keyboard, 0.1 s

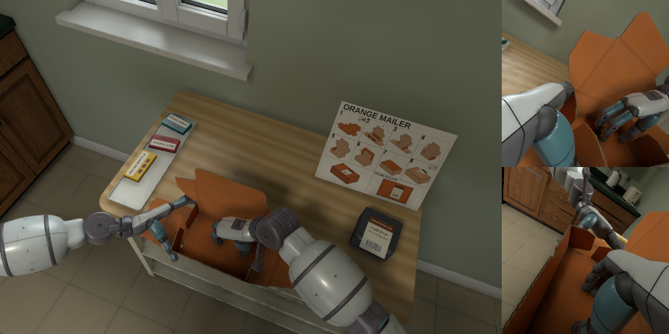R -1 980 384, 0 100 0, -87 0 50, 56, tips 21 19 153, 30 95 154, 6 96 154. L -129 967 411, 84 39 -39, -43 4 -90, 119, tips 2 19 147, 30 -162 128, 6 -160 131. Base. Camera 1823, 5 82 57, 100 -6 0

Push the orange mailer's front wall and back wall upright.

R> x2 L> d2 r2 w1 k1 q1
